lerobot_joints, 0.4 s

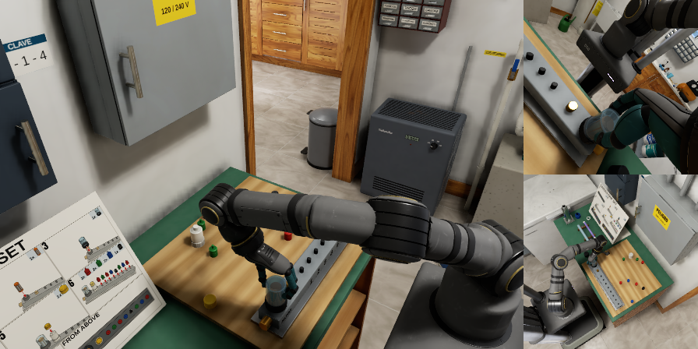R joints -59 55 -58 76 42 110 173, 400 177 928, 0 0 -100, -99 -12 0, 35, tips 12 15 105, 17 62 105, 3 62 105. Torso joints 530. Base. Camera 113 639 1579, 47 -68 -57, -83 -55 -2
{"j1.pos": -58.9, "j2.pos": 55.5, "j3.pos": -57.6, "j4.pos": 76.2, "j5.pos": 42.0, "j6.pos": 110.0, "j7.pos": 172.6, "grip.pos": 43, "thumb_x.pos": 12.2, "thumb_y.pos": 14.5, "thumb_z.pos": 104.6, "index_x.pos": 17.3, "index_y.pos": 61.9, "index_z.pos": 104.9, "middle_x.pos": 3.2, "middle_y.pos": 61.6, "middle_z.pos": 105.1, "t1.pos": 529.9, "forward.pos": 0.0, "left.pos": 0.0, "turn_left.pos": 0.0}

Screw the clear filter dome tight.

{"j1.pos": -61.6, "j2.pos": 60.5, "j3.pos": -66.2, "j4.pos": 76.9, "j5.pos": 50.3, "j6.pos": 113.5, "j7.pos": 172.1, "grip.pos": 44, "thumb_x.pos": 12.7, "thumb_y.pos": 13.6, "thumb_z.pos": 104.6, "index_x.pos": 17.5, "index_y.pos": 63.4, "index_z.pos": 105.0, "middle_x.pos": 3.3, "middle_y.pos": 62.9, "middle_z.pos": 105.4, "t1.pos": 531.2, "forward.pos": 0.1, "left.pos": -0.1, "turn_left.pos": 0.0}
